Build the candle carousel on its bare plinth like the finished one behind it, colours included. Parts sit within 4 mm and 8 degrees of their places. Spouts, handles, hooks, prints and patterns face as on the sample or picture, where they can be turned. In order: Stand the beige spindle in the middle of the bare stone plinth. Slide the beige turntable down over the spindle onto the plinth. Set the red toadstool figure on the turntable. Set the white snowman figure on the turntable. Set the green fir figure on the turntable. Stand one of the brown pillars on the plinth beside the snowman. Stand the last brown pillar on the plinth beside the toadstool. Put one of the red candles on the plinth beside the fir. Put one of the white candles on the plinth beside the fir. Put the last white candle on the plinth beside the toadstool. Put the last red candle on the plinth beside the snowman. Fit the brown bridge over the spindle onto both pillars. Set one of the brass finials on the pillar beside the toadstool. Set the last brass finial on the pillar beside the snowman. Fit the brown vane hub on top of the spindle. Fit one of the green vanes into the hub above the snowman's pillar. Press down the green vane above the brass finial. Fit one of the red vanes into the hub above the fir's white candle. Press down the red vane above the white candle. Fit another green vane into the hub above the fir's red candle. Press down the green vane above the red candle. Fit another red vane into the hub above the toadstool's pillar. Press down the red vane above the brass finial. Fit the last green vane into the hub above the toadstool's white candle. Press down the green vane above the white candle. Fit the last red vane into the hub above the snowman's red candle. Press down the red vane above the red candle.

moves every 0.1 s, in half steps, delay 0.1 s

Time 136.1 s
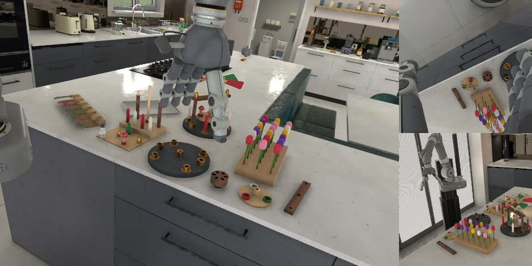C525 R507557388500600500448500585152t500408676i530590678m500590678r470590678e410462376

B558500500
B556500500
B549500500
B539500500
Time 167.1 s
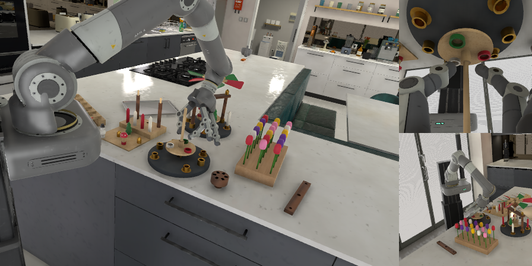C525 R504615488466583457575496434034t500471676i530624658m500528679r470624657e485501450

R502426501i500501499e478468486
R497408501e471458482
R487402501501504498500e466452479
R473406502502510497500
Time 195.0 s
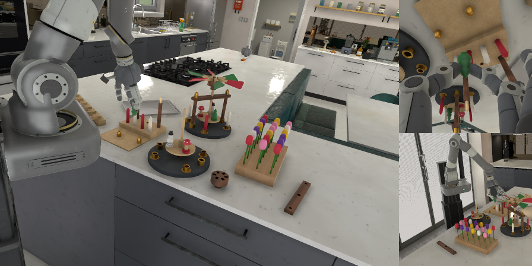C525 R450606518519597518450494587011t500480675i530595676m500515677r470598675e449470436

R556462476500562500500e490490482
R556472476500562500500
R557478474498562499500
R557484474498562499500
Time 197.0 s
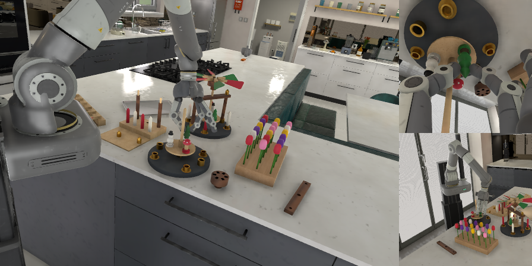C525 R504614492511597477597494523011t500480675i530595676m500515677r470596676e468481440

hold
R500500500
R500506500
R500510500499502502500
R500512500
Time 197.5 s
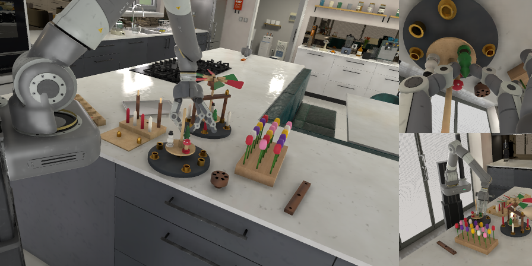C525 R504615492511597477597494523011t500480675i530595676m500515677r470596676e468481441

R502512501
R500512500
R500510500
R500508500
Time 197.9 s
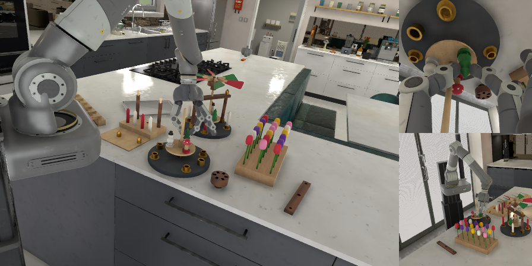C525 R505617492511597476597495522011t500480675i530595676m500515677r470596676e470482442

R500508500
hold
hold
hold
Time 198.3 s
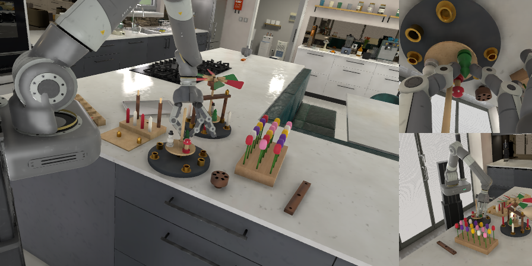C525 R505619492511597476597495522011t500480675i530595676m500515677r470596676e470483442

Rt500504499m500494498r500499500
Rt500501500m500499500r500501500
Rt500498500m500501500r500501500
Rt500497500m500503500
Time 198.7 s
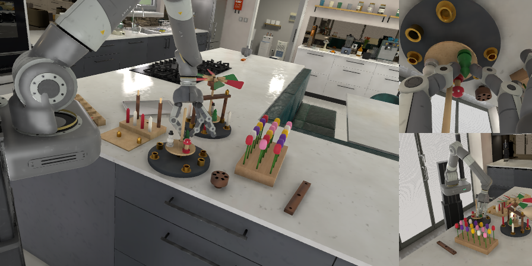C525 R505619492511597476597495522013t500480675i530595676m500516678r470596676e470483442

Rt500496500m500504500r500499500
Rt500493500i500508496m500508500r500507496
Rt500495500i500519490r500515491
Ri500520488m500505500r500517490
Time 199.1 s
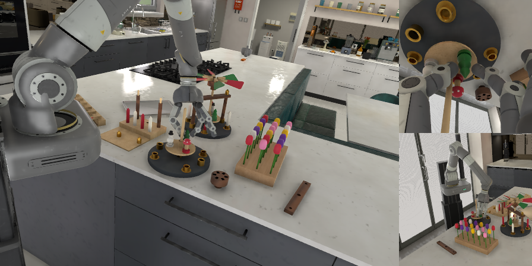C525 R505619492511597476597495522026t500474676i530603672m500523678r470603673e470483442

Rt500498500i500518488r500516489
Ri500512491r500514489
Ri500508493m500501500r500511492
Ri500504496
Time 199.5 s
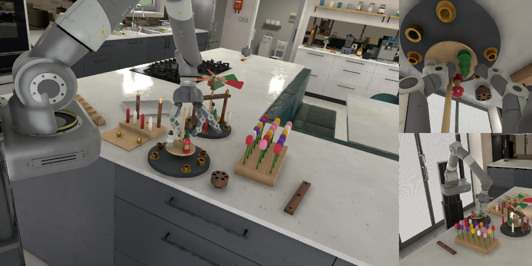C525 R505619492511597476597495522030t500472676i530621660m500525678r470619661e470483442

Ri500503498r500503497
Rr500501499
hold
R500492500
R500480500
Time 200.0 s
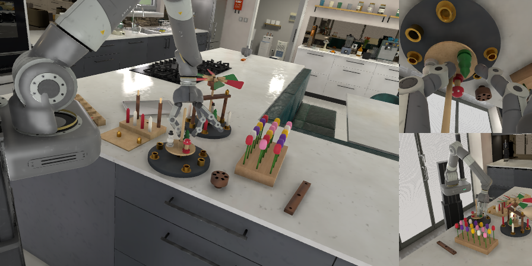C525 R505619492511597476597495522031t500472676i530625657m500526678r470624657e470483442

R499462502
R499444502
R494428506502500501500t500501500m500497499
R483414515t500505499i500496504m500491498r500496504
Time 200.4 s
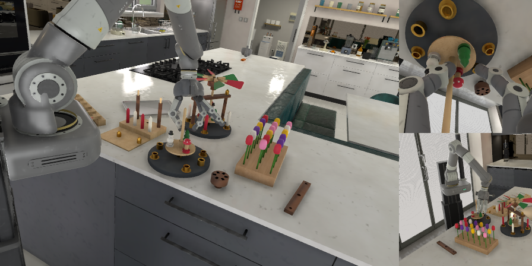C525 R504611493511597477597494522031t500472676i530625657m500526678r470625657e467479440

R470412528504500500500t500502500i500499500m500496499r500499501e463470476
R459418543506498502500t500500501i500501499m500502501r500501499
R452428550506498502500
R444440559506500502500t500499500
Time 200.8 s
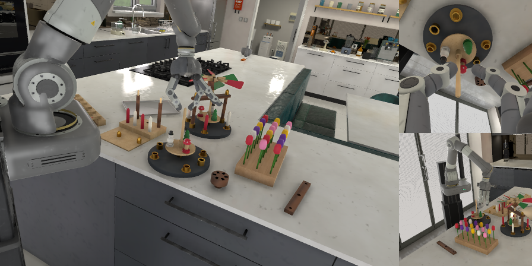C525 R498592498511598481597494523024t500474676i530623658m500521677r470622659e458473434

R437452566508500503500
R433462569508498503500
R433470569508498503500
R431478572510500504500
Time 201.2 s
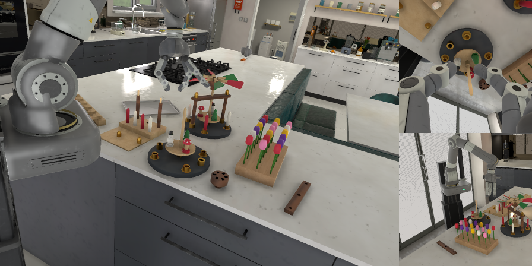C525 R485580513510599486597494523028t500473676i530625657m500525678r470622659e452471436

R429486574510500504500
R429492574510498504500e501512529
R429500574511498502500e503516533
R431508572511498502500
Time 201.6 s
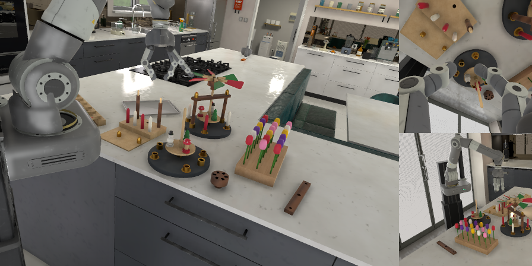C525 R469577529508599493597494524028t500473676i530625657m500525678r470622659e451473443

R432520570508498503500
R432532570508500503500
R441546562509500501500
R453558548
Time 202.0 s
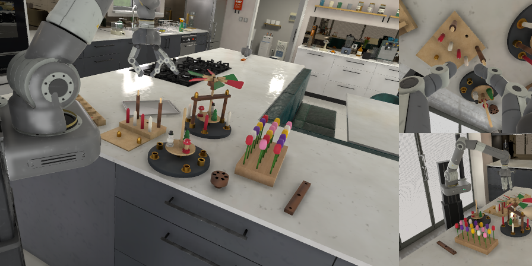C525 R453581545506600499597494524028t500473676i530625657m500525678r470622659e450478453

R469558530
R488544516
R498526503
R501510498
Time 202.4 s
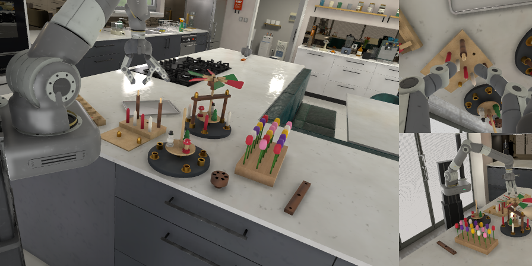C525 R446593553506600501597494524028t500473676i530625657m500525678r470622659e450484462

R501500498502500501500
hold
hold
R501512498
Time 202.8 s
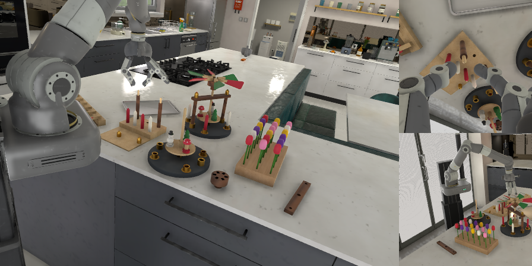C525 R446594553506600501597494524028t500473676i530625657m500525678r470622659e450485462

R500528500
R500548500
R500558500502498501500e516522515
R498552499e517520513
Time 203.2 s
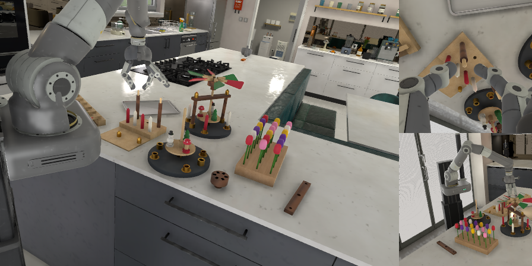C525 R446600553506600501597494524028t500473676i530625657m500525678r470622659e451487464

R501536498
R501524498
R498518499
R500510500
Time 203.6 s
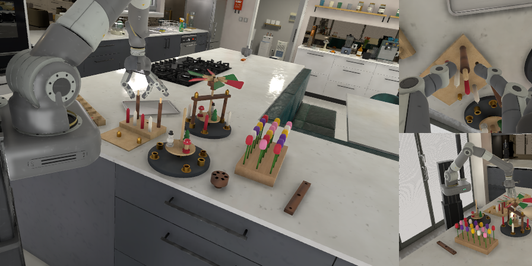C525 R446609553505600502597494525028t500473676i530625657m500525678r470622659e454490467

hold
hold
Rt500504500m500495500
hold
Rt500504500m500495500
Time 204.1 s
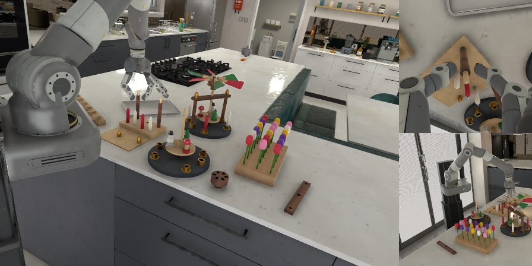C525 R446610553505600502597494525025t500475676i530625657m500523678r470622659e454491467

Rt500504500m500495500
Rt500504500m500495500
Rt500504500m500495500
Rt500504500m500494500
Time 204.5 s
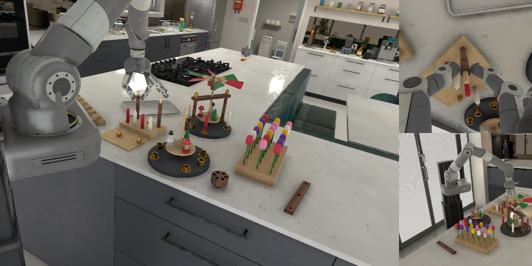C525 R446610553505600502597494525016t500479676i530625657m500518678r470622659e454491467

Rt500505498i500498501m500491496r500502498
Rt500515493i500493506m500475487r500499501
Rt500526487i500493506m500461476r500495504
Rt500528486i500492506m500459475r500492506
